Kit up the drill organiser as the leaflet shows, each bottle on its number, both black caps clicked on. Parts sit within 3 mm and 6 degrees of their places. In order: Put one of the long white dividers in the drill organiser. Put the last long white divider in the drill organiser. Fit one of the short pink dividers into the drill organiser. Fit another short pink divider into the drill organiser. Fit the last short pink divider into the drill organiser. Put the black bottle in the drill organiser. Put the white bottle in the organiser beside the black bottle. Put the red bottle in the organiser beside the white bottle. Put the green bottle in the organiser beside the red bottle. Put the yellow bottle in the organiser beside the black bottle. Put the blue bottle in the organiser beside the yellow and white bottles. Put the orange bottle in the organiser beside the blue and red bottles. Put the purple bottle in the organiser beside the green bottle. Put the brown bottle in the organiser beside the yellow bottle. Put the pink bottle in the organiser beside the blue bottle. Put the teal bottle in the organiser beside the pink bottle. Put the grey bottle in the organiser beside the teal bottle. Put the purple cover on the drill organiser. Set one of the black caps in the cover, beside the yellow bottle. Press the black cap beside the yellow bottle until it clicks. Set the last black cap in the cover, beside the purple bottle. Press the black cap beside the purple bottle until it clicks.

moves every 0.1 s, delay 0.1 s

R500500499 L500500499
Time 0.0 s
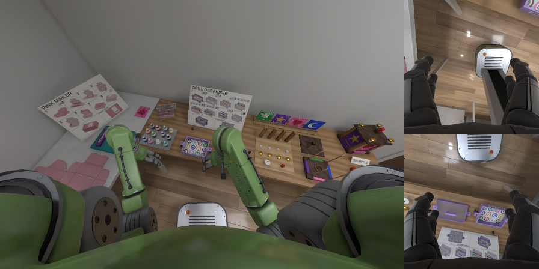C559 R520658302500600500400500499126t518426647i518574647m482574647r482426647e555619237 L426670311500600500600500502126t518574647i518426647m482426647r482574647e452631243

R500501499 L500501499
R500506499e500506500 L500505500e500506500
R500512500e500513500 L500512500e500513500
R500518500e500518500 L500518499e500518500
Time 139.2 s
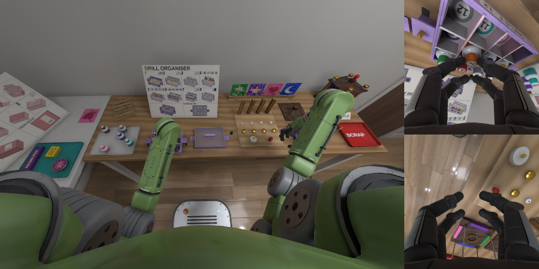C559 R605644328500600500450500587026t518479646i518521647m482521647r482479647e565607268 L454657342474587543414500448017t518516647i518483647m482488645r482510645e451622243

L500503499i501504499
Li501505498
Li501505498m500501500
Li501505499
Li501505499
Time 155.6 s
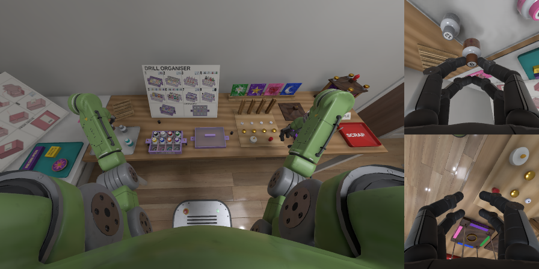C559 R605644328500600500450500587026t518479646i518521647m482521647r482479647e565607267 L374647357462586532435500424014t518515646i518485646m482496642r482506643e434618273

L562494483499495499500t500487495i500520492m500508496r500492496
L562495483500494499500t500488495i500518493m500507497r500493497
L562495482500494499500i500517493m500506497r500494497
L563494481499495499500t500489496i500516494m500505498r500495498
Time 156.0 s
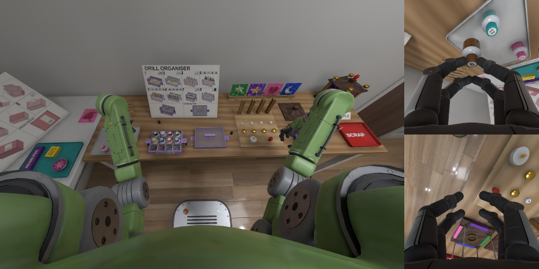C559 R605644328500600500450500587026t518479646i518521647m482521647r482479647e565607268 L401644349459586529442500419015t518516646i518485646m482496643r482507643e446620262

L562495478499495499500t500490496i500515494m500504498
L557498475500495499500r500496498
L541505469500495499500i500514494m500503498
L524513466499496499500t500490496i500514495
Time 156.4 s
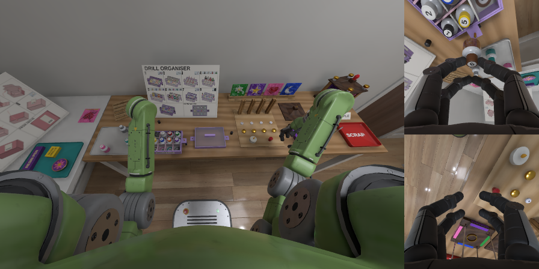C559 R605644328500600500450500587026t518479646i518521647m482521647r482479647e565607268 L427642340457586527448500415015t518516646i518485646m482495643r482507643e451618252

L511519475m500503499r500497499
L503520488i500515494m500504498r500496498
L500513497
hold
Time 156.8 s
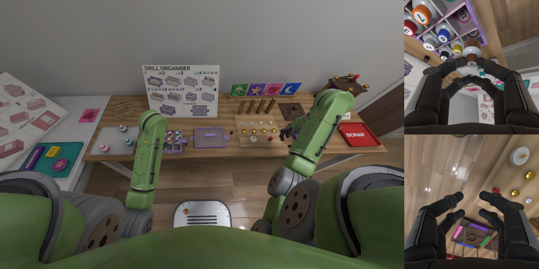C559 R605644329500600500450500587026t518479646i518521647m482521647r482479647e565607268 L433649331456587525451500413015t518516646i518484647m482495643r482507643e451619243

L500501499
L500500498500499500500t500489496i500516494m500505498r500495498
hold
hold
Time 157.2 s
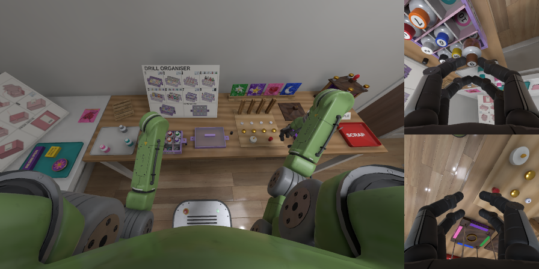C559 R605644328500600500450500587026t518479646i518521647m482521647r482479647e565607268 L433650331456587524451500413015t518516646i518484646m482495643r482507643e451619242

hold
hold
L499500500t500490496i500515495
L498500500i500514495m500504499r500496499
hold
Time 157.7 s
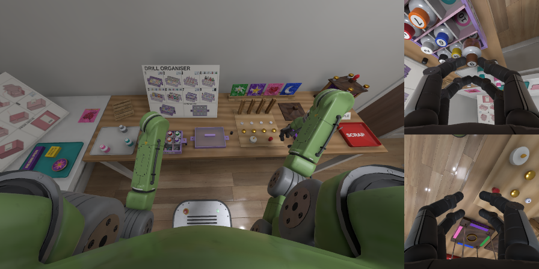C559 R605644328500600500450500587026t518479646i518521647m482521647r482479647e565607268 L433650331456587524452500412015t518516647i518484647m482495643r482507643e451619243

Lm500503499e500516504
Lt500491497i500513495m500502499r500497499e500516504
Lt500492497i500512496m500501499r500498499
Lt500493497i500511496r500499499e500506501
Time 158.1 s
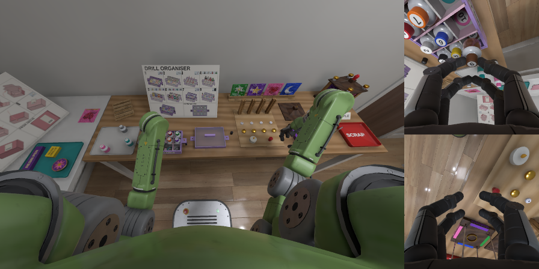C559 R605644328500600500450500587026t518479646i518521647m482521647r482479647e565607268 L433650331456587524452500413015t518516647i518484647m482495643r482508643e451622244

L500500498i500510496m500500499r500500499
L501501498r500501500
L500503498t500491496i500513495m500503499r500497499
L500505499t500487495i500518493m500508497r500492497
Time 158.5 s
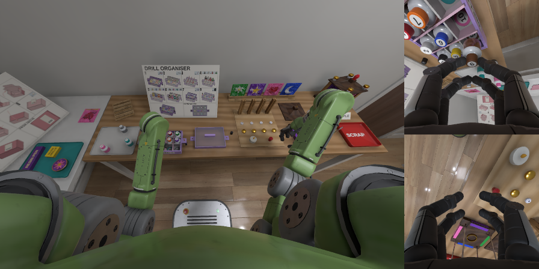C559 R605644328500600500450500587026t518479646i518521647m482521647r482479647e565607268 L433651331456587524452500412016t518516646i518484647m482494643r482508643e451622243

L499505499t500485494i500521491m500510495r500489495
L500505499m500510495
L500505499t500487495i500519492m500508496r500492496
L500505499t500488495i500518493m500507497r500493497
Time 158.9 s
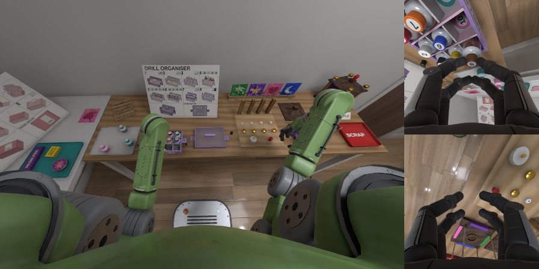C559 R605644328500600500450500587026t518479646i518521647m482521647r482479647e565607268 L433653330456587524452500412015t518515646i518484647m482495642r482507643e451623243

L499505499t500489495i500517493m500506497r500494497
L499505499t500489496i500516494m500505498r500495498
L500505499
L500505499
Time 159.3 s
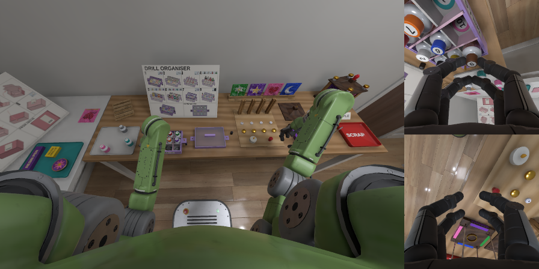C559 R605644328500600500450500587026t518479646i518521647m482521647r482479647e565607268 L433656330456587524452500412015t518515646i518484647m482495643r482507643e451624242

L499505499t500490496i500515494m500504498r500495498
L499505500r500496498
L500504499t500491496i500514495m500503499r500497499
L500503499i500513495
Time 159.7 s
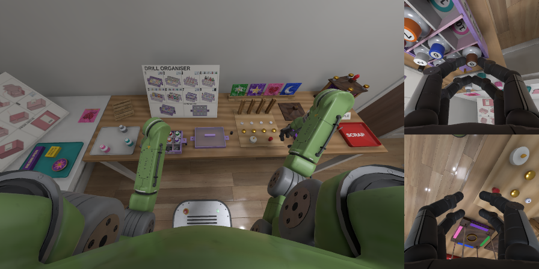C559 R605644328500600500450500587026t518479646i518521647m482521647r482479647e565607268 L433658331456587524452500412015t518516646i518484647m482495643r482507643e451624242

hold
Lt500490496i500514494r500496498
Lt500489496i500516494m500506498r500494498
Lm500506497r500494497
Lt500494498i500508497m500503499r500497499
L500499499t500500499i500500501m500499500r500501500
Lt500501500i500499500
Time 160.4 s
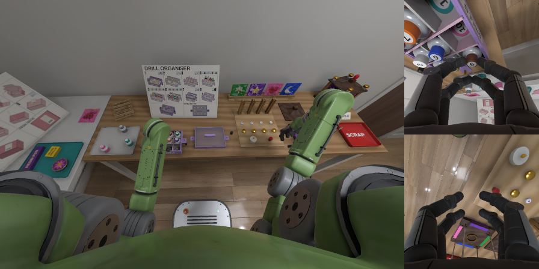C559 R605644328500600500450500587026t518479646i518521647m482521647r482479647e565607268 L433659331456587524452500412016t518516646i518484647m482495643r482507643e451625242

Lt500502500i500498500m500498500r500502500
L499499499t500502500i500498499m500497500r500502500
Lt500503500i500497500m500497500r500503500
Lt500504500i500496500m500490502r500508502
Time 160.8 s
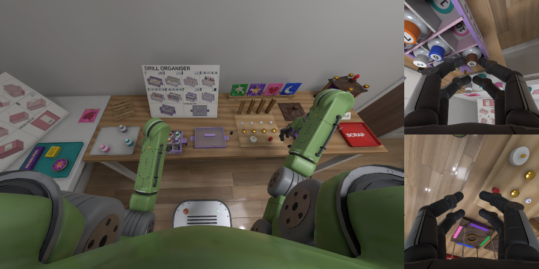C559 R605644328500600500450500587026t518479646i518521647m482521647r482479647e565607268 L433659330456587524452500412021t518519646i518482647m482492643r482510644e451624242

Lt500502500m500489502r500510502
Lt500501500m500489502r500509502
L500499499m500493502
L499492499r500503501
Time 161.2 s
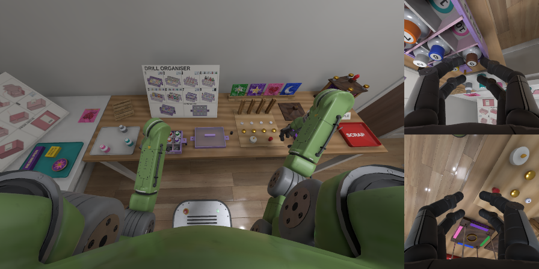C559 R605644328500600500450500587026t518479646i518521647m482521647r482479647e565607268 L433658331456587524452500412027t518522646i518478647m482481645r482519646e451624242

L498485501500501500500m500498501r500502501
L490484512500504500500
L481486524500508500500
L472491535500511500500
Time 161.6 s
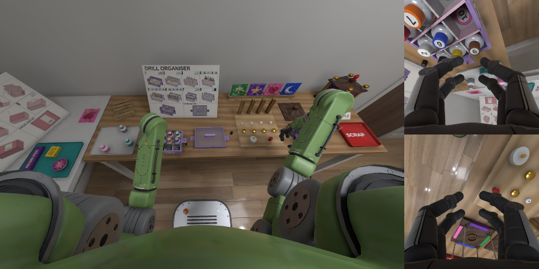C559 R605644328500600500450500587026t518479646i518521647m482521647r482479647e565607268 L430653334457587526448500415027t518522646i518478647m482479647r482521646e451623244

L466496542501514500500
L459499541501516500500
L454499535501517500500
L447498518501517501500
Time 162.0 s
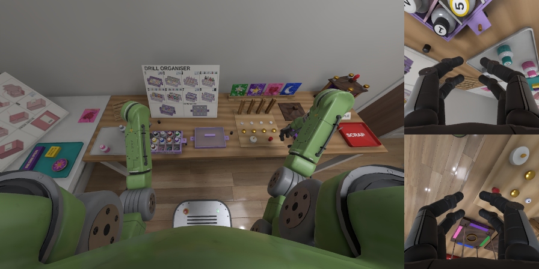C559 R605645328500600500450500587026t518479646i518521647m482521647r482479647e565607267 L415652351464587534431500427027t518522646i518478647m482479647r482521647e449624257

L443499500501518501500
L444500482501518501500
L447499469501517501500
L450499463500516501500
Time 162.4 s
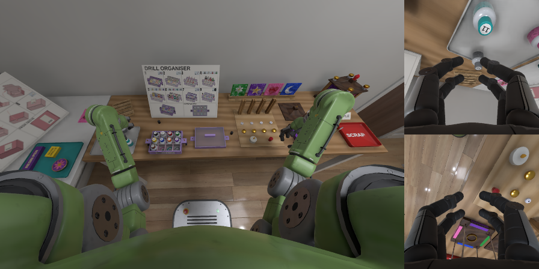C559 R605644328500600500450500587026t518479646i518521647m482521647r482479647e565607267 L392651350474587542415500448027t518522646i518478647m482479647r482521647e443625261

L453500463500515500500
L458501467500513500500
L465503472500510501500
L477505481500507501500
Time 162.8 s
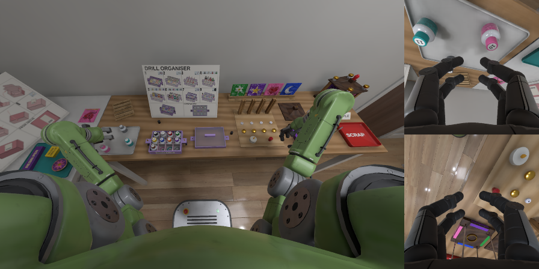C559 R605644328500600500450500587026t518479646i518521647m482521647r482479647e565607268 L374652336484587547406501467027t518522646i518478647m482479647r482521647e437625257

L488508489499504501500
L495506495
hold
hold
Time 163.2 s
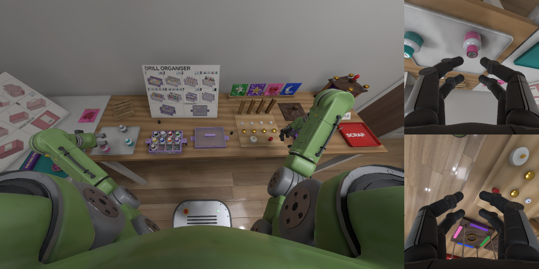C559 R605644328500600500450500587026t518479646i518521647m482521647r482479647e565607268 L369654332486587548404500472027t518522646i518478647m482479647r482521647e434625257

hold
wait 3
L501499498
hold
L500499499
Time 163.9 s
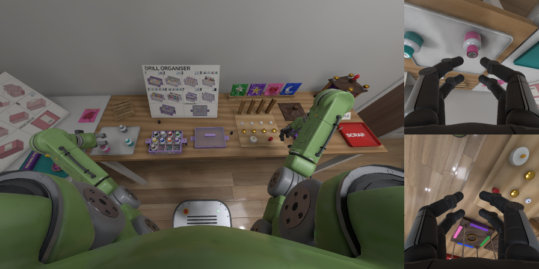C559 R605644328500600500450500587026t518479646i518521647m482521647r482479647e565607268 L369654332486587547404499472027t518522646i518478647m482479647r482521647e435625257

hold
L500500499
L499505499
L499509499
L499510499
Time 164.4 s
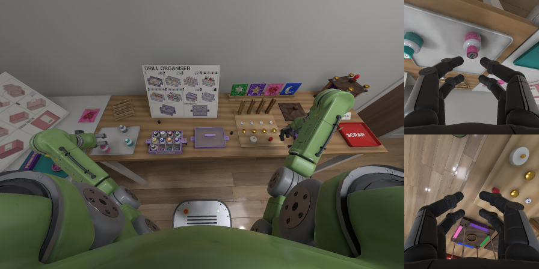C559 R605644328500600500450500587026t518479646i518521647m482521647r482479647e565607268 L369655332486587547404500472027t518522646i518478647m482479647r482521647e435626256

L500508499
L500504499
hold
hold
